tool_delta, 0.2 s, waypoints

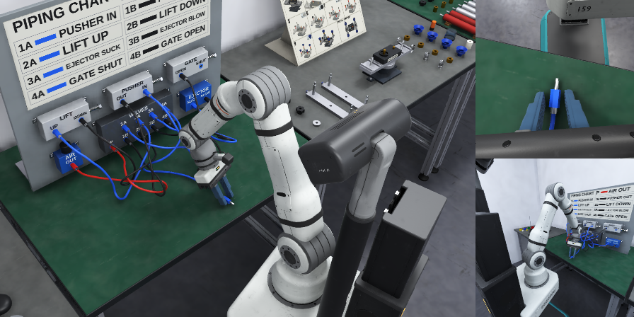R 16 1207 1089, 42 88 -24, -51 0 -86, 27. Base. Camera 1222, 3 69 72, 100 -4 0

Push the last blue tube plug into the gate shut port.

R499500501500500500474 B500500500
